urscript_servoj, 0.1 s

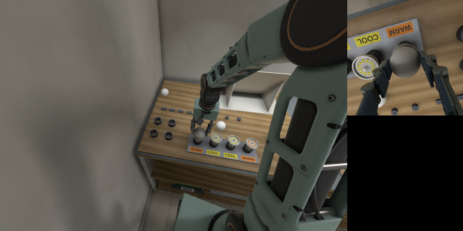R joints -19 21 7 121 -3 38 19, 395 169 124, -1 0 -100, -15 99 0, 54. Torso joints 381. Base. Camera -8 161 693, 61 22 -77, 34 -94 0
servoj([-0.3292, 0.3713, 0.1148, 2.1115, -0.0601, 0.6656, 0.3363])
rq_move(156)
set_torso([0.381])
set_base([0.000, 0.000, 0.0000])

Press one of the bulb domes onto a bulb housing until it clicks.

servoj([-0.3301, 0.3807, 0.1135, 2.1178, -0.0616, 0.6497, 0.3379])
rq_move(175)
set_base([0.000, 0.000, -0.0002])
